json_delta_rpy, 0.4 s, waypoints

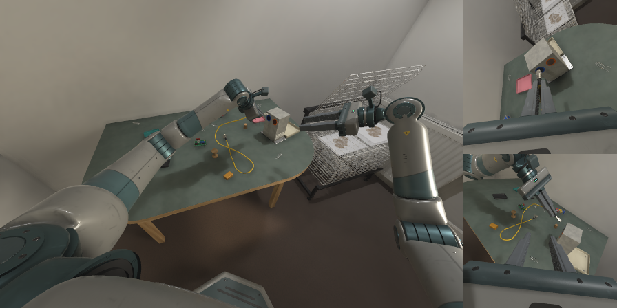R 713 -93 241, 28 82 -50, 96 -26 12, 46. L 826 100 186, 70 -27 -66, -68 -52 -51, 6. Base. Camera 134 24 593, 67 22 -71, 30 -95 0

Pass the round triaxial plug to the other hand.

{"right": {"position": {"x": -24.4, "y": -24.7, "z": -36.4}, "rotation": {"roll": -1.1, "pitch": 7.1, "yaw": -15.7}}, "left": {"position": {"x": 19.2, "y": -7.9, "z": -25.2}, "rotation": {"roll": 5.5, "pitch": -0.2, "yaw": 6.4}, "grip": 0.00}, "base": {"forward": 0.0, "left": 0.1, "turn_left": 0.0}}
